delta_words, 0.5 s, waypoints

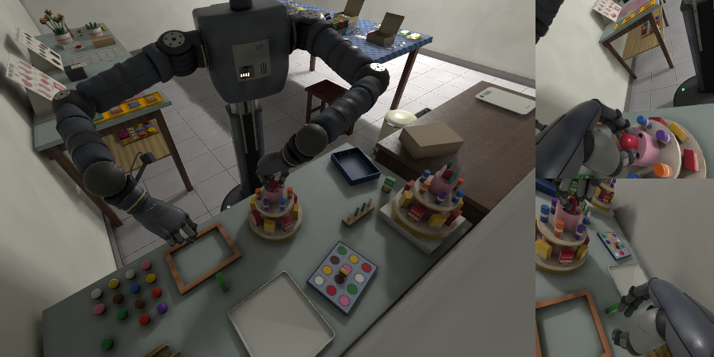R -247 545 329, 0 100 0, 96 0 -29, 24, tips 15 27 125, 24 67 125, 6 66 125, -10 40 66, -22 39 59. L -9 544 499, 0 100 0, 92 0 -40, 17, tips 14 -30 124, 24 -62 125, 5 -62 125, -10 -43 56, -22 -42 51. Base. Camera 740, -4 73 69, 100 5 0

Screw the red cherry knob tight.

R right 0 open 1t500500499i500500500m500500500r500500500l500500500 L left 1 cw 16 close 15t498471488i497516494m500514493r500500500l500500500 B500500500
